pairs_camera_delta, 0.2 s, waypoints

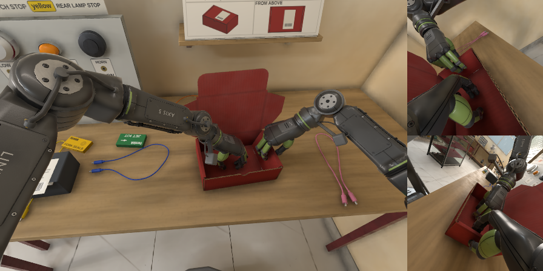R 216 64 619, -7 68 73, -99 4 -13, 14, tips 15 34 122, 23 63 124, 7 64 123, -10 43 58, -22 42 52. L 89 100 632, 1 70 72, -98 14 -12, 29, tips 16 -26 122, 24 -70 124, 6 -70 123, -10 -41 64, -21 -39 58. Base. Camera 548, 0 -68 -74

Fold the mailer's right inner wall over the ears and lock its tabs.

R: position x=+0 y=+2 z=+2 rotation rx=-0.5 ry=+0.3 rz=+0.4 grip=-14 thumb thumb_x=+3 thumb_y=+29 thumb_z=-13 index index_x=-1 index_y=-11 index_z=-4 middle middle_x=-1 middle_y=-12 middle_z=-5 ring ring_x=+0 ring_y=+0 ring_z=-1 little little_x=+0 little_y=+0 little_z=+0 | L: position x=-4 y=+15 z=+10 rotation rx=-0.7 ry=-0.5 rz=+0.9 grip=+12 thumb thumb_x=-1 thumb_y=+7 thumb_z=+2 index index_x=+0 index_y=-5 index_z=+1 middle middle_x=+0 middle_y=-5 middle_z=+1 ring ring_x=+0 ring_y=+0 ring_z=+0 little little_x=+0 little_y=+0 little_z=+0 | base forward=+0 left=+0 turn_left=+0.0
